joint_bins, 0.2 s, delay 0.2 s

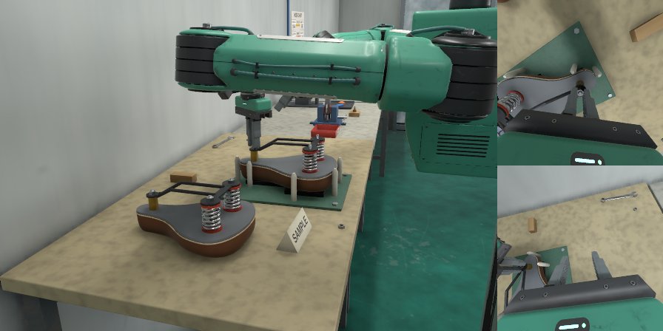R joints 97 63 -93 138 -122 80 77, 514 -245 191, 61 1 -79, 2 -100 0, 46. L joints 95 11 -96 95 -86 85 136, 532 -58 121, 0 0 -100, 80 -60 0, 12. Torso joints 592. Base. Camera 118 969 414, 37 -88 -31, -93 -38 -3

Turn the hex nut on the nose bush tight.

128 128 128 128 128 128 128 106 127 128 130 128 127 129 73 0 128 128 128 128
